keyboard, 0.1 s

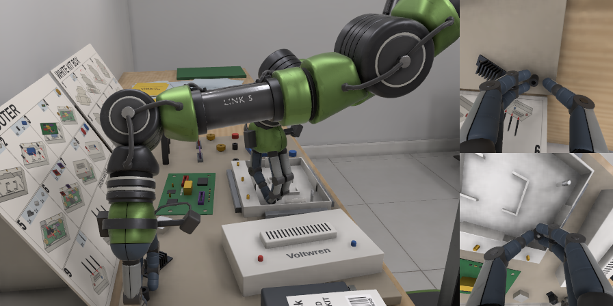R 75 389 744, 10 98 -14, 57 -17 -80, 3, tips 0 -11 145, 12 8 146, -12 9 147. L -127 401 479, -1 99 11, 2 11 -99, 19, tips 0 19 145, 12 -17 147, -12 -17 147. Base. Camera 435, -1 38 93, 100 1 0

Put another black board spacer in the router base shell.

R> d1 f2 x3 L> x1
